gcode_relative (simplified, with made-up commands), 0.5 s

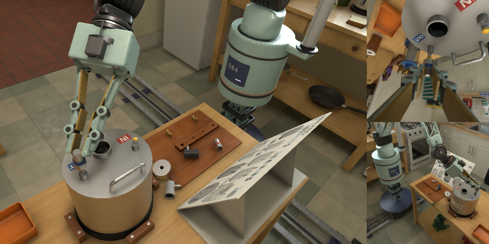R 971 200 295, 64 46 -62, -59 81 0, 18. Camera 1094 581 720, -54 -49 -69, -73 68 9

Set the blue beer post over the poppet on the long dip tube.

G91 G1 X0.5 Y0.6 Z-3.5 A0.0 B0.0 C0.0 S0.4
